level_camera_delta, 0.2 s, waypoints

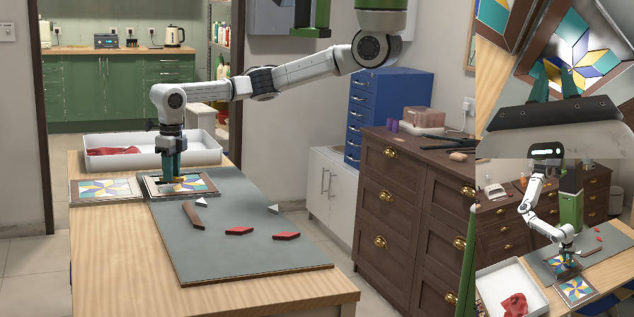R -180 502 1519, 1 100 0, 44 0 90, 27. Base. Camera 565, 1 28 96, 100 -2 0

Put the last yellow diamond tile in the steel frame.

R486506528501504501496 B500500500
